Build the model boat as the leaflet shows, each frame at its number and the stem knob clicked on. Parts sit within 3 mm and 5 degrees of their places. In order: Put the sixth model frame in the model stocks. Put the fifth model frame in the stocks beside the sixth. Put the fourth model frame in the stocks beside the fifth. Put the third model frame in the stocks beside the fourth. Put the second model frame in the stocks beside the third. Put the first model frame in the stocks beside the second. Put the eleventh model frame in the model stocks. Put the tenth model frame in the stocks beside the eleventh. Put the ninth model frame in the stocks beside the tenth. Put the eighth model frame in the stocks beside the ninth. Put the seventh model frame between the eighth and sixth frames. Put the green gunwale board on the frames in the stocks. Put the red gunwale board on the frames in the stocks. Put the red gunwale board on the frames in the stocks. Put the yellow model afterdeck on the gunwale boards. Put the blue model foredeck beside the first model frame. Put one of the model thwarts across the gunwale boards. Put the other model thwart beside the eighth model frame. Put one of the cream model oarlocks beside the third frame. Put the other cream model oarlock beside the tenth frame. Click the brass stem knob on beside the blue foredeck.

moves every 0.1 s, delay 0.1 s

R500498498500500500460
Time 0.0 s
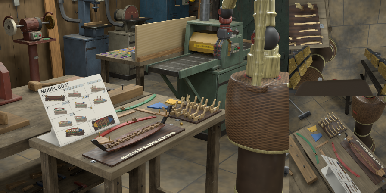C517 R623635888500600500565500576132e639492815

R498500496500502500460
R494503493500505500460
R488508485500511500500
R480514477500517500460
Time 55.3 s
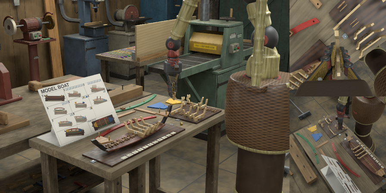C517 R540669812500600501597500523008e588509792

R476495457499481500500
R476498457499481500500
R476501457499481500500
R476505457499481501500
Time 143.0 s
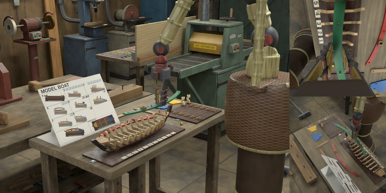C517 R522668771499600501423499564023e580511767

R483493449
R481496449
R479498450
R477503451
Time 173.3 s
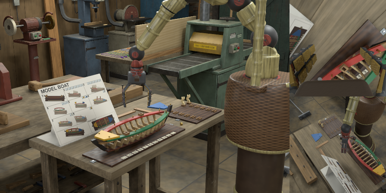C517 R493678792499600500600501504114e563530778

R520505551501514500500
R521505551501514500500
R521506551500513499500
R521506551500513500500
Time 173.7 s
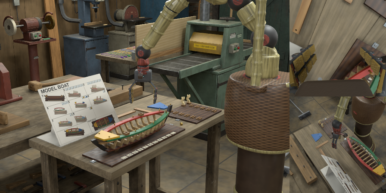C517 R501681814499600500599500483114e566531791

R521505551501513500500
R521505551501513500500
R520506551501513500500
R520507550501513500500
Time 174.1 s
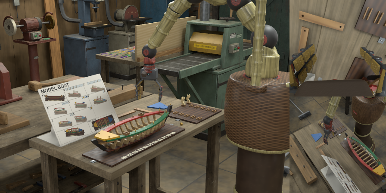C517 R510684836500600499593500464114e570533804

R520508550501513500500
R520510550501513500500
R521512550501513500500
R520515549501513500500
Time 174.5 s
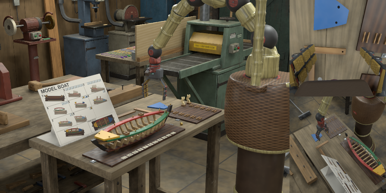C517 R518689858500600500584500446114e574538817

R518518546501512500500
R515523537501510500500
R511524526501507500500
R506521512
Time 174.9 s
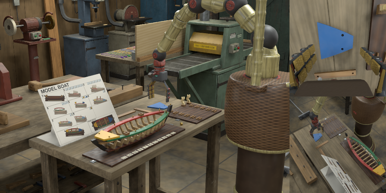C517 R526698876500600499574499433114e577548829

R502513503501501501500
R500505499
R500500499
hold
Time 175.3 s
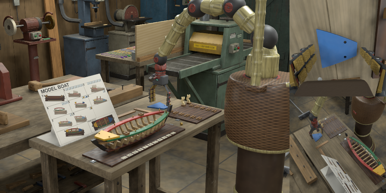C517 R526703878500600500573500431114e577554832

hold
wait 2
R500498499
hold
hold
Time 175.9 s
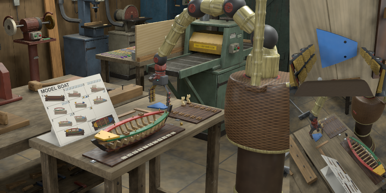C517 R526704878500600500573500431114e577554831

hold
R501502499
R502506498
R502508499
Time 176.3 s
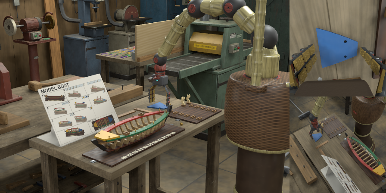C517 R526705878500600500573500431114e577555831

R501507500500500500481
R501504500
hold
hold
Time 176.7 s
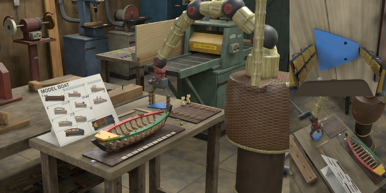C517 R526708878500600500573500431113e576557832

hold
hold
hold
hold
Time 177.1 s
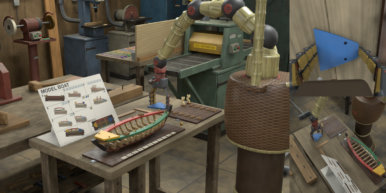C517 R526708878500600500573500431105e576557832

R501497500
R501492500
R501486498
R501478491500496500500
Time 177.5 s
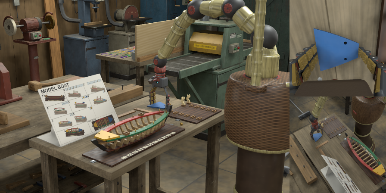C517 R526706878500600500573500431104e576557832

R501472481500491500500
R501470468500485500500
R501472457500480499500
R501475451500477499500
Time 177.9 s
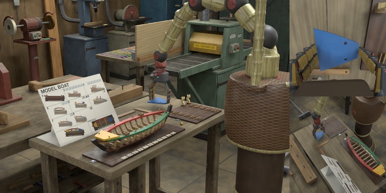C517 R526695868499600501583501445104e577545826

R500477450499476499500
R500479449499476499500
R500480449499475500500
R501481449499475500500
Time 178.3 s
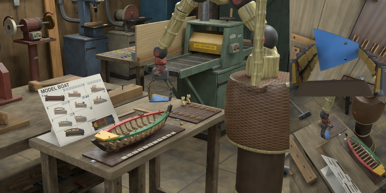C517 R525686846500600501597501477104e577533813

R501482449498475500500
R501483448499475499500
R501483448499475499500
R501484447499475500500
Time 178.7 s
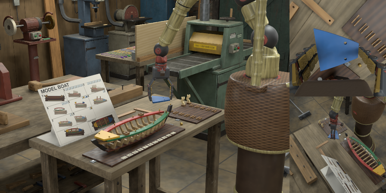C517 R525679824500600501599500515104e578523800

R501485447499475500500
R501487448499475500500
R500489448499475500500
R499493448499475500500
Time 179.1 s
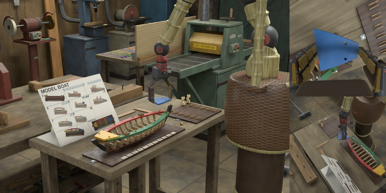C517 R525674801499600501587500550104e579516786

R500498450499476499500
R500505460499481500500
R501512472499486500500
R502515486
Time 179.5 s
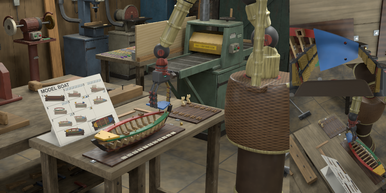C517 R524674782500600501567500574104e578515774

R501513496499498500500
R501507500
hold
hold
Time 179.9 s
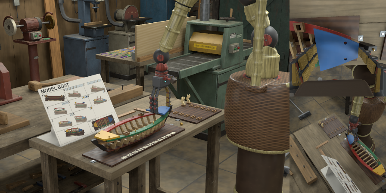C517 R524680780500600500564500577104e575519773

hold
hold
R500498501500500501500
R499499503
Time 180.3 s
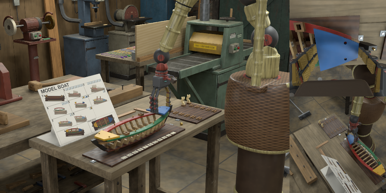C517 R524680779500600500564500577104e575519773

R499501502
R500502501
R502503500
R502504499
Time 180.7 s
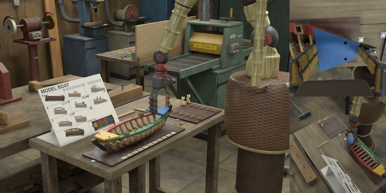C517 R523681780499600500564500577104e574519773

R502505499
R501504500
R501503500
R501502500
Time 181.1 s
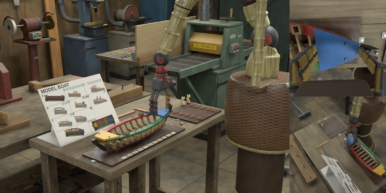C517 R523683780499600500564500577104e573521773

hold
R501497500
hold
hold
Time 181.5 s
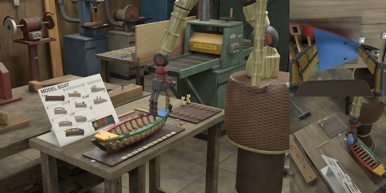C517 R523684780499600500564500577104e573522774

hold
R501498500500500500510
R501498500500500500509
hold
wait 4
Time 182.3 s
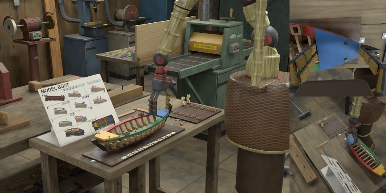C517 R523684780499600500564500577113e573522774

hold
R502495500
R502490500
R501483500500500501460
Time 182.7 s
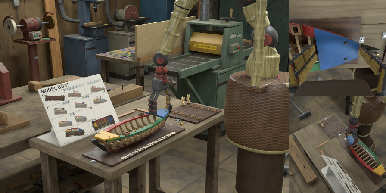C517 R523683780499600500564500577113e573521774

R501476502500500501460
R500476509500500500460
R495481520500500500460
R492491533500499499460
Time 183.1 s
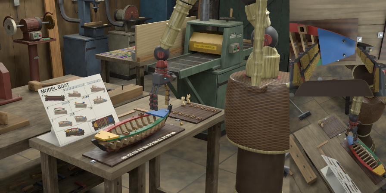C517 R523675781498600500564501577096e578515774

R488499543500499499460
R488505548500500500467
R488508549
R489510549501499500500
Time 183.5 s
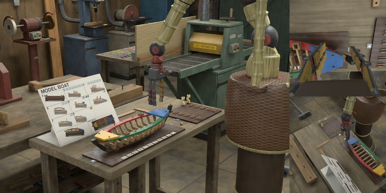C517 R518674799499600500563501578059e576518783

R488511549
R488512548
R488513548
R488514548501499501500
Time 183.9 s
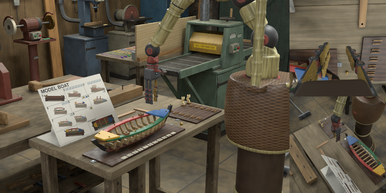C517 R512679820500600500562500578045e572527796

R488515547
R489517546
R488520546
R490523540500499500500
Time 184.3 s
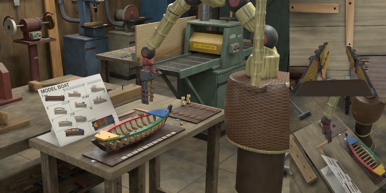C517 R507687840499600500562501579045e569538808

R493525531
R496523520
R499517508
R501509501
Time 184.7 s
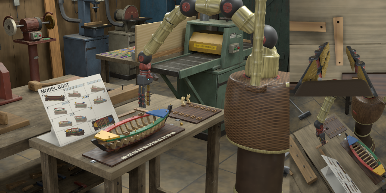C517 R503698855500600499561501579045e565552817

hold
R502499499501500501500
hold
hold
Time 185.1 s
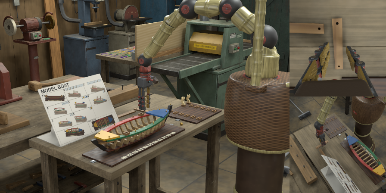C517 R503700855499600500561500579045e565554817

R501503501
R501507501
R501510500
R501509500500500500472
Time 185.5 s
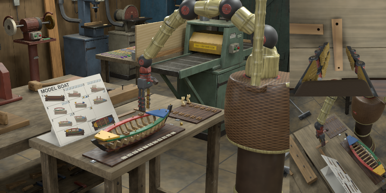C517 R503702855499600500561500579045e565556817

R502505500
hold
R502498500
hold
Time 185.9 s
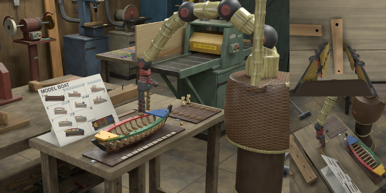C517 R503706855499600500561500579043e564558817

hold
hold
hold
hold
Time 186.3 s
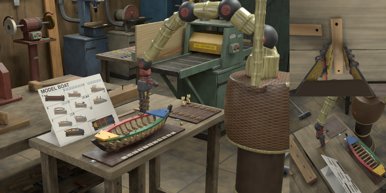C517 R503706855499600500561500579026e564558818

hold
R501497500
R501492500
R502484499500499501500
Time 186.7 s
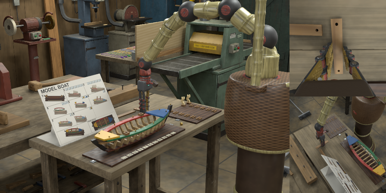C517 R503705855499600500561500579025e564558817

R502473493500494501500
R502465485500487500500
R501465474500478499500
R501470464500470499500
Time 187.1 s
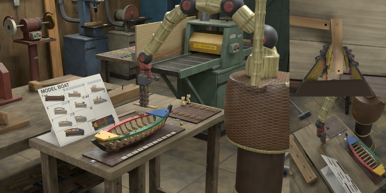C517 R503694851498600501550500587025e566549815

R500476460500467499500
R500479461499466500500
R501483462499466500500
R501485462500466500500
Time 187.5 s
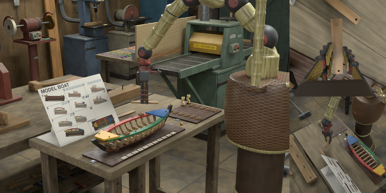C517 R502684834499600500502500600025e567538805

R500486461500466499500
R501487460499466499500
R501488461499466500500
R501488461500466500500
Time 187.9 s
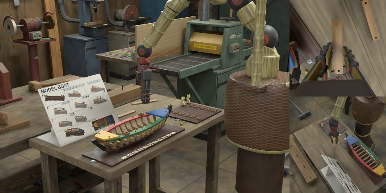C517 R502679817499600500453500588025e567531795

R501489461500466500500
R500490461499466500500
R501491461499466500500
R500490462500466500500
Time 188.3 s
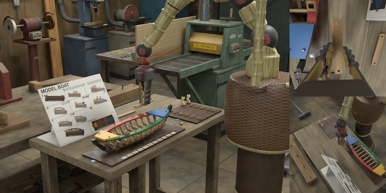C517 R501676800499600500416499554025e568526785

R501491462500466500500
R501491461499466500500
R501492461499466500500
R501492461500466500500
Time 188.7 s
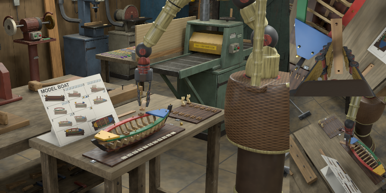C517 R501672783499600500400499506025e569523775

R501494461500466500500
R501495461499466500500
R500497461499466500500
R500498462500466500500
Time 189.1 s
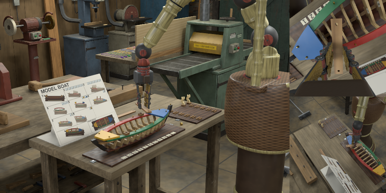C517 R501671766499600500410499456025e569521766

R501504467500470500500
R501509473499476500500
R502512485499486500500
R501511495
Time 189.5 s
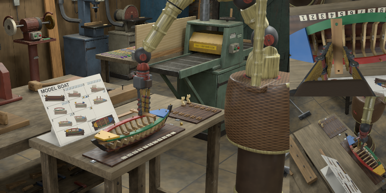C517 R500674752500600500435500424025e568523758

R502506500
hold
hold
hold
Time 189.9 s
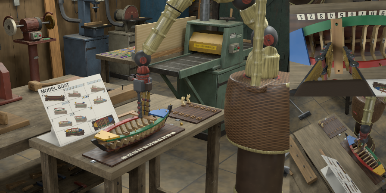C517 R500677752500600500436500423025e566525757

R501499500
R501501500
R501502500500499500500
R502503500
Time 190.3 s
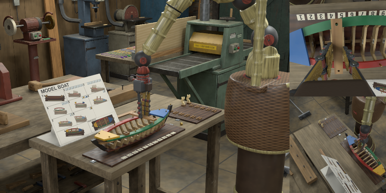C517 R500677752500600500436500423025e566525757

R502503500500500500500
R502503500
R502503500
R502503500
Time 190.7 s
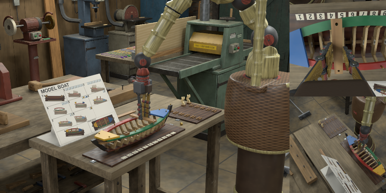C517 R500679752500600500437500423025e565527757

R501503500
R501503500
R502503500
R502499500
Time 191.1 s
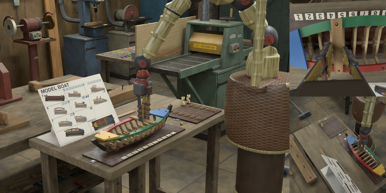C517 R500682752500600500437500423025e564528757

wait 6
R501498500500500500515
hold
hold
hold
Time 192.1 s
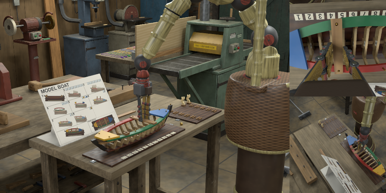C517 R500682752500600500437500423026e564529757

hold
hold
R502496501
R502491500
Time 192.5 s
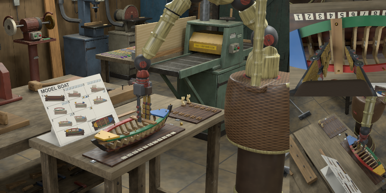C517 R500682752500600500437500423040e564529757

R501485500500500500504
R500480503500501500500
R499479510500505500500
R495484522500511500500
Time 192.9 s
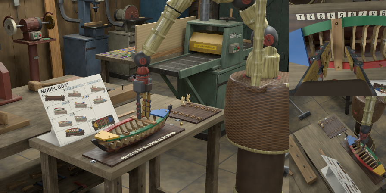C517 R500677752500600500436500423040e566525757

R491491534500518500500
R488498544500523500500
R486502549500525500500
R485505551501526500500
